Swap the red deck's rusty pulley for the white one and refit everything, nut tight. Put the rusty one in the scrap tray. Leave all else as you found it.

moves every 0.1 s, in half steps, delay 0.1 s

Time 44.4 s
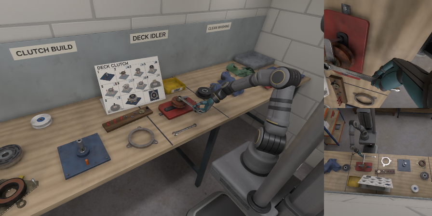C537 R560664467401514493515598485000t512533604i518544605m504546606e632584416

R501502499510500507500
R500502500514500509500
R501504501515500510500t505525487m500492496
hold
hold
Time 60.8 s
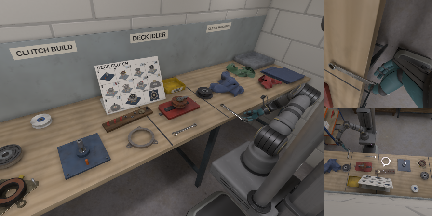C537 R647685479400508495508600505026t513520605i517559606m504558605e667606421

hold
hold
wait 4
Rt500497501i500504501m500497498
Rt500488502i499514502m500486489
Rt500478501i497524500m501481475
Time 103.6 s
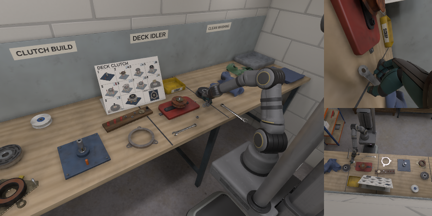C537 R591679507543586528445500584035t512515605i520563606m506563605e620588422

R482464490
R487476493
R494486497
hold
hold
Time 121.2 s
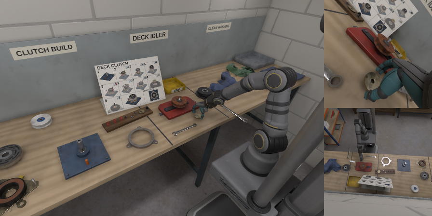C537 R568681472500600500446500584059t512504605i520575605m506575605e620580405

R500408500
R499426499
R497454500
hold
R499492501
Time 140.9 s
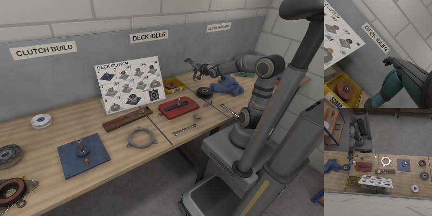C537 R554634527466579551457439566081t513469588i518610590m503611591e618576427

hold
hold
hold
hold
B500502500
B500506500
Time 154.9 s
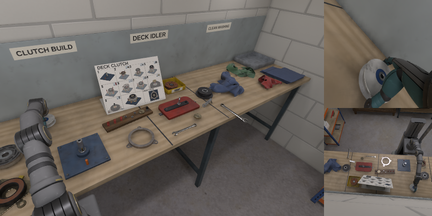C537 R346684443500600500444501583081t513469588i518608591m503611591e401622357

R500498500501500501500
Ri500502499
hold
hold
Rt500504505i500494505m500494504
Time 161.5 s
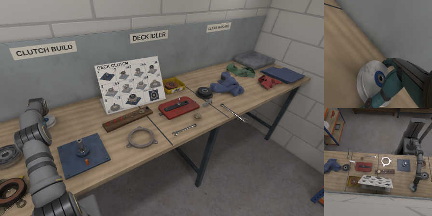C537 R346684443500600500444500583081t513477596i518601597m503598601e401621356

Rt500504503i500501500m500495503
Rt500504503m500501500
Rt500503502m500501499
Rt500503502
Rt500503501
Rt500501500i500498501
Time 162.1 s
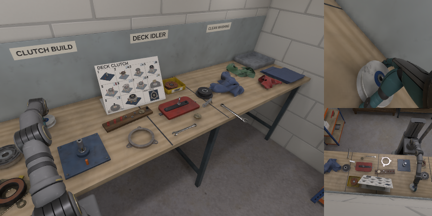C537 R346684443500600500444500583081t513482600i518602596m503596602e401621356

Rt500504501i500494503m500497501
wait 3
Rt500503501
hold
hold
Rt500504501i500496502m500498501
Rt501505502i500495503m500497501
Rt501506502i500494503m500497501
Rt500508503i500493503m500497501
Rt500510503m500497501
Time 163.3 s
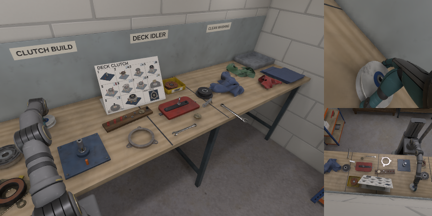C537 R346684443500600500444499583081t513486601i518597599m503592603e401621356

Rt500508502i500495502
Rt500502501i500499501m500499500
Rt500499500i500501500m500501500
Rt499497499i500501499m500502499
Rt499498499i500501499m500502499
Rt500497498i500502498m500503498
Rt501494496i500506496m500507495
Rt499489492i500510492m500513491
R501498501t500488490m500513490
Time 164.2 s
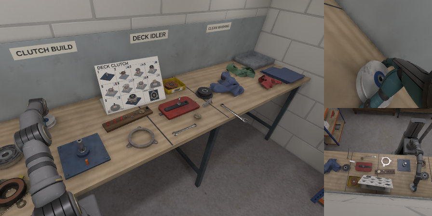C537 R346684443500600500444500583081t513480598i518604595m503599599e401621356

Rt500492493i500504496m500509493
Rt500496496
Rm500502499
Rt500499499
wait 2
R504494493
R509492489
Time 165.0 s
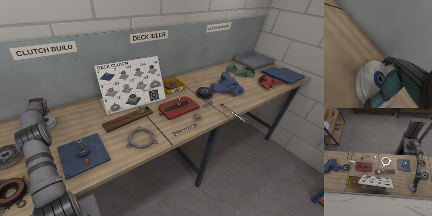C537 R346684443500600500444500583081t513469589i518610590m503610591e401621356

R507492487
hold
R503498497497502500500
hold
hold
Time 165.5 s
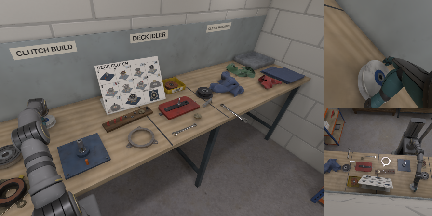C537 R346683441500600500445500583081t513469589i518610590m503610591e402618355

R501498501500500500500
hold
Rt500504504i500495504m500495504
hold
R501500499t500504504m500495504
Ri500496503m500495504
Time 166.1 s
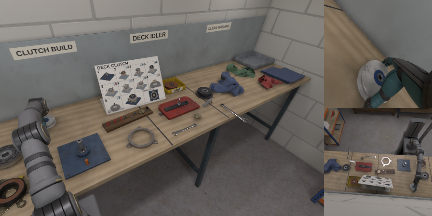C537 R347683441500600499445500583081t513472592i518606593m503606594e402618355

Rt500502502i500497503m500495504
Rt500502501i500501499m500495503
Rt500503502m500501499
Rt500503502i500502498
Rt500503502
Rt500503502i500501499
Rt500503502
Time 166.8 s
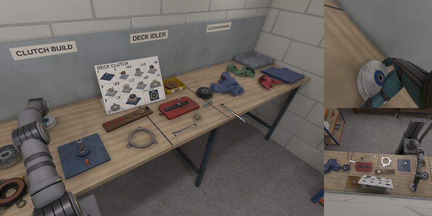C537 R347683441500600499445500583081t513478597i518606592m503604596e402618355

hold
Ri500502499
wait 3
Rt500499499i499498501m500499501
Rt500506502i499494503m500496501
Rt500500501i500495504m500495504
Rm500495503
Rt500498499i500498502m500501499
Ri500496503m500502498
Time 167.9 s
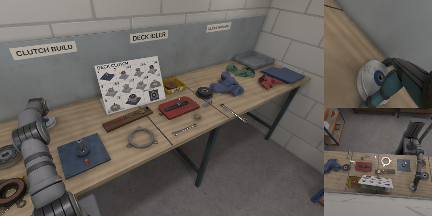C537 R347683441500600499445500583081t513481599i518604595m503601599e402618355

Rt500501500i500496503
Rt500502501i500501499
Ri500501499
Rt500502501
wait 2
Rt500501501i500499501
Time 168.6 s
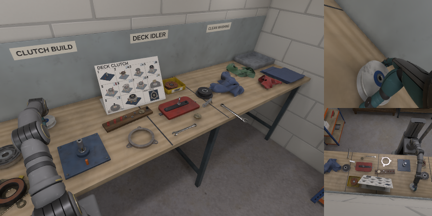C537 R347683441500600499445500583081t513483600i518603595m503603597e402618355

Rt500507502i500493503m500496501
Rt500497498i500498501m500498501
Rt500499500i500501500m500496504
Rt500495498i500503499
Rt500495497m500496503
Rt500496497m500494503
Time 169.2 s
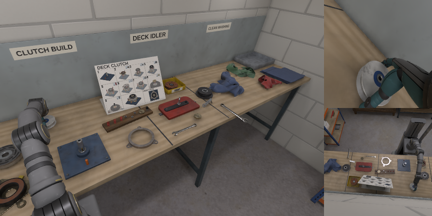C537 R347683441500600499445500583081t513482599i518603596m503599600e402618355

Rt500503501i500496502m500497500
Rt500514506i500490505m500495501
Rt501523507i499484506m500492501
Rt501523506i499485505m500492502
Rt501521504m500492501
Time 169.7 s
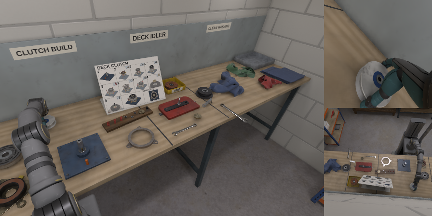C537 R347683441500600499445500583081t513487601i518597599m503594602e402618355

hold
Ri500487504m500493501
hold
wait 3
R503490500
R501480499t499519503
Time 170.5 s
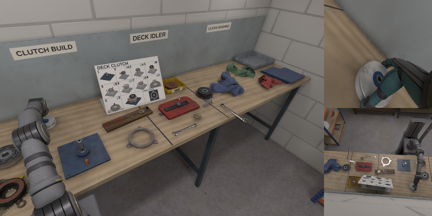C537 R347683441500600499445501583081t513489602i518596599m503593602e402618355

R504462496
R507446490
R512426483503500500500
R515412475506500503500
R519408459513500507500
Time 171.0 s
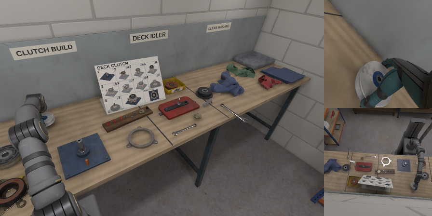C537 R348674439500600500445500583081t513489602i518597599m503593601e403613353

R526414444521502513500
R532422430528502517500t498517503i500486505m500492502
R535426419532502522500
R537430414535502522500
R535434413536502523500
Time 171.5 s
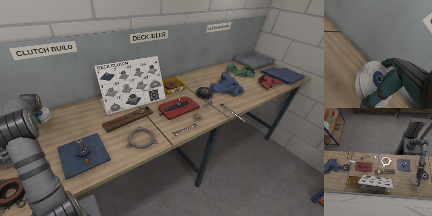C537 R353658428489598517447480582081t512489602i518597599m503594602e411592338

R537438417535502522500
R534444426531502520500
R528454440527502516500
R521464455520502512500
R512478475
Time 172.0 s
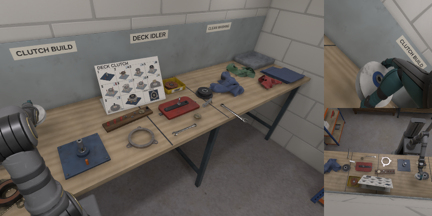C537 R358646414476589538453455576081t512489602i518596599m503593602e424580321

R506488489506500503500
hold
hold
hold
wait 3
R501500501t500517503i499486504
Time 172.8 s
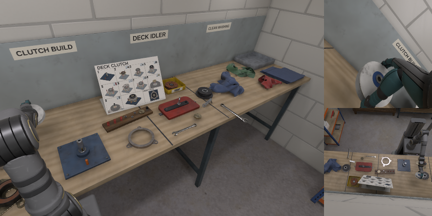C537 R360644410474586543454450573081t512489602i518596599m503593602e427578317

hold
hold
hold
hold
B500499500
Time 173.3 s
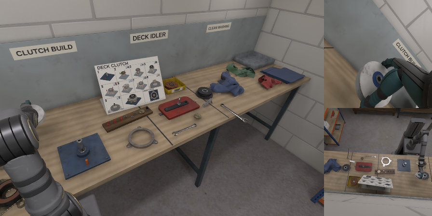C537 R360644410474587543454450573081t513488602i518596599m503593602e427578317

B499495500
B498489500
B497483500
B496477500
B496471501
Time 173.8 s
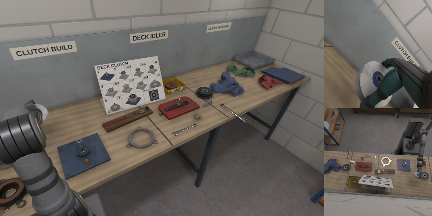C537 R364644412474587543454450573081t513488602i518596599m503593602e430578319

B495465501
B494460501
B492455501
B492451501
B491446501
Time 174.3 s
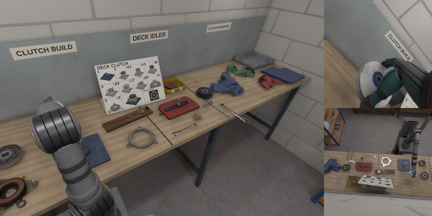C537 R380644419474587543454450573081t513488602i518596599m503593602e447578326

Rt498516503m501492502 B491442501
B490438501
B490435501
B489431501
B488429501
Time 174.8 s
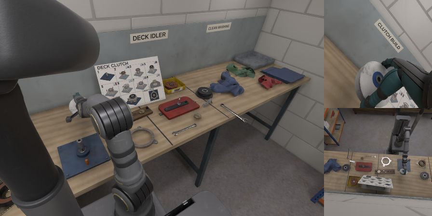C537 R411644432474586543454450573081t512487602i518596599m504593603e475578338

B488427501
B488425501
B488424501
B488423502
B488423502
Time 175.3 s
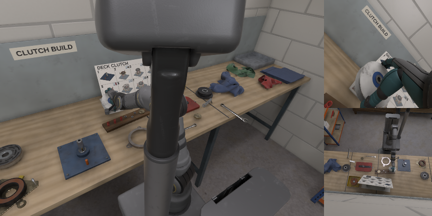C537 R446644447473587543453450573081t512487602i518595599m504592603e511578353

B488423501
B488424501
B488425501
Rt500517503m499493501 B488426501
B488428501
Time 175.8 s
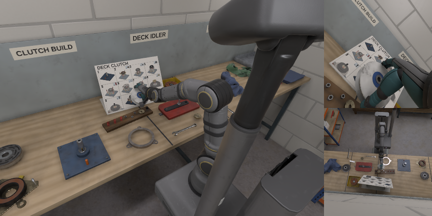C537 R482644463473587542453450573081t512487602i518595599m504592603e547578369

B489431502
B489435502
B490438501
B491441501
B491445501
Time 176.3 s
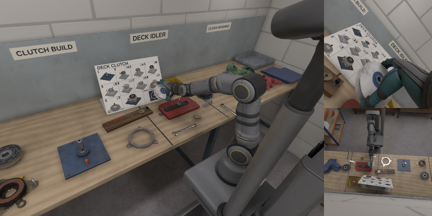C537 R511644475473586542453450572081t513488602i518596599m503592602e579578384

B492450501
B493455500
B494460500
B494465501
B495470501
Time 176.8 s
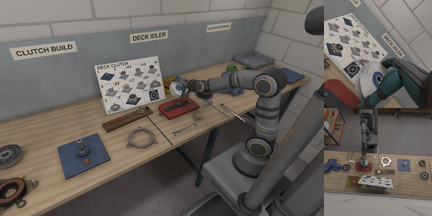C537 R536644486473587542453450572081t513488602i518596599m503593602e603578394

B496476501
B497482500
B498488500
hold
hold
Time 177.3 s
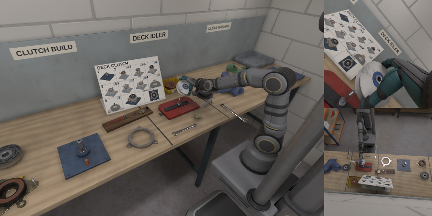C537 R544644490473586542452450572081t513488602i518596599m503593602e613578399

hold
Rt498515503m501492502
hold
hold
hold
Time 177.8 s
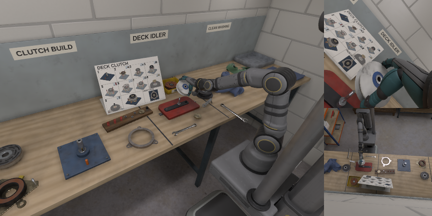C537 R544644490473587542452450572081t512487602i518595599m504592603e614578399

R499502504493500496500
R496508507486500491500
R491516511478500485500
R487520513472500483500
R484520512466500480500
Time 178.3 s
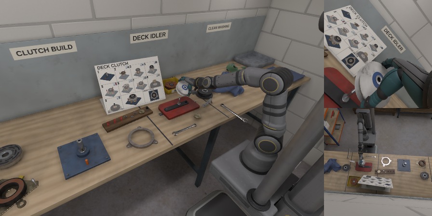C537 R544646491478591535450459576081t512486601i518595599m504592603e612579400

R481520512465500478500
R483520514466500477500
R484522515466500477500
R486524514469500480500
R488526511472500483500
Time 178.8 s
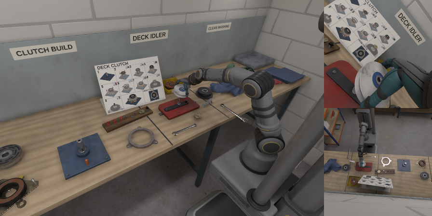C537 R540652493493599511446487583081t512487601i518595599m504592603e597584401

R493528507480500488500
R497530506t500517503m499493501e473522515
R500522503e483514505
Re490506501
hold
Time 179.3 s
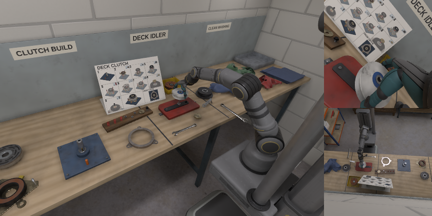C537 R539657494500600500445500584081t512487602i518595599m503592603e590590405

R501498501500500500500
hold
hold
R503498500
R503504500499500499500
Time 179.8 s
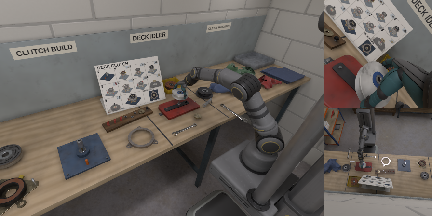C537 R539658494500600500445500584081t512488602i518595599m503592603e589590406

R503508500
R500512500497500497500i500486505
R500512500
R501512501
R503512500
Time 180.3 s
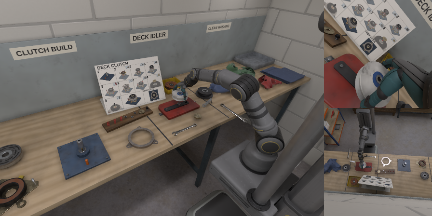C537 R539660494501600499445502584081t513488602i518596599m503593603e588591406

R503512500
R503512500
R501512501
R501512501
R501512501
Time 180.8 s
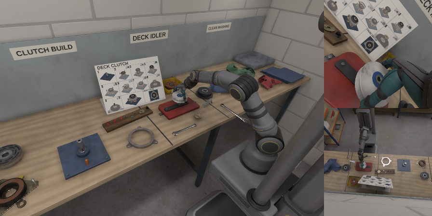C537 R539663494501600498445502584081t513488602i518596599m503593603e588592407

R501512501
R501512501t498514502i500484504m501491501
R501514501
R501514501
R501512501
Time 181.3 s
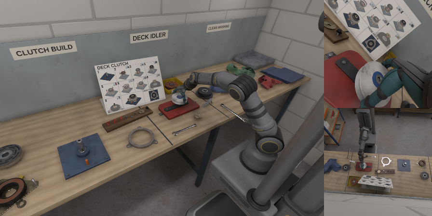C537 R539666494501600499445502584081t513488602i518596599m504593603e587592408

R501512501
R500514500
R500514500
R500512500
R501512501
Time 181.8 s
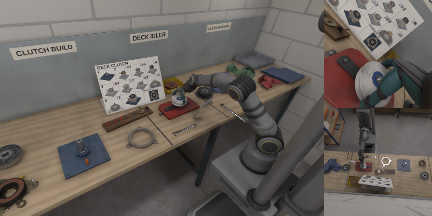C537 R539670494501600499445502584081t513488602i518596599m504593602e587593408

R501512501
R501512501
R501512501
R501510501
hold
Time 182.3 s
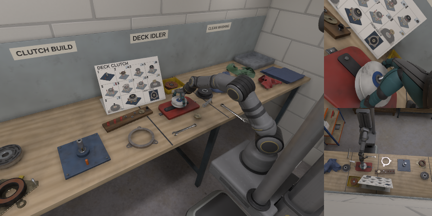C537 R539673494501600499445502584081t513488602i518596599m504593602e586594409

hold
hold
R501498501
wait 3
R501500501t498509502i500490504m500495501
Rt500502500i500498501m500499500
Rt500499500i500501500m500501500
Rt500499499i500501499m500501499
Rt500499499i500501499m500501499
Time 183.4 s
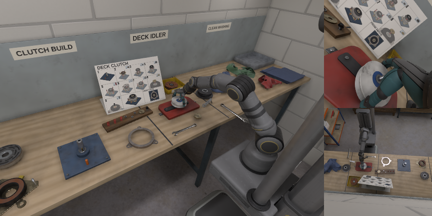C537 R539673494501600499445502584081t513487602i518597598m504594602e586594409

Rt500499499i500502498m500502498
Rt500493497i500508494m500508495
Rt500486491i499510493m500513491
hold
Rt498493494i500505497m500506496
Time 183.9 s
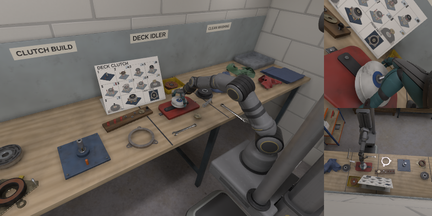C537 R539673494501600499445502584081t513476596i518607592m504604595e586594409

Rt499497497i500502499
Ri500499501
Ri500498502
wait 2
R499484501
R497464503
R499440504
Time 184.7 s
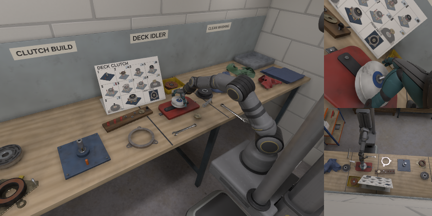C537 R539673494501600499445502584081t512471591i518608592m504608593e586594409

R500426503
R501426501
R500438500
R501460501
R501480501
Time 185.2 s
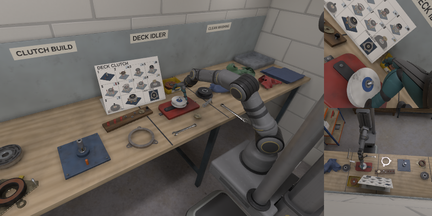C537 R539661494501600499445502584081t512471591i518608592m504608593e588591407

hold
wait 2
Ri500499500
Rt500504504i501495505m500497503
Rt501510508i502491508m501492507
Rt501515510i502484511m501486510
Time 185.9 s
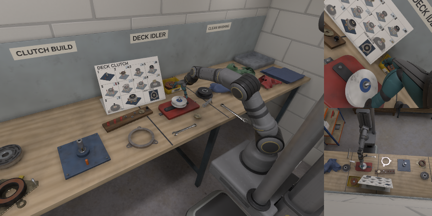C537 R539657494501600499445502584081t512473594i518605594m504607594e589591406

Rt500515508i501488507m501485509
Ri500490505m501489506
Ri500495502
hold
hold
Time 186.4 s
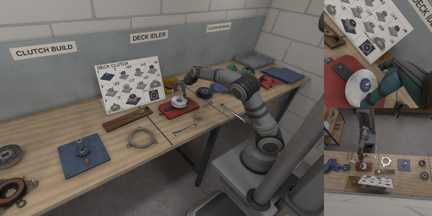C537 R539657494501600499445502584081t513489603i520589604m505590605e589591406

R519498488t500509501i500495501m500494500
R539498474t500509501i500489501m500488500
R564498454t500508501i500487501m500488500
R582498441t500506500i500495500m500495500
R593500432501500501500t500505500i500496500m500495500
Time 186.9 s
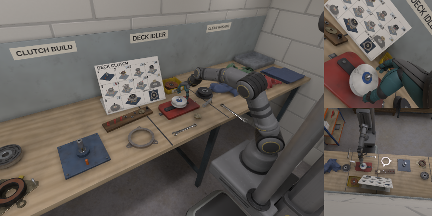C537 R545657489501600499445501584067t513499604i520577605m505579605e593587403

R596502429t500511501i500496500m500495500
R590512435t500502500i500499500m500498500
R579524441t500510500i500496500m500496500
R562540454t500497500i500501500m500501500
R543550467t500497500m500501500
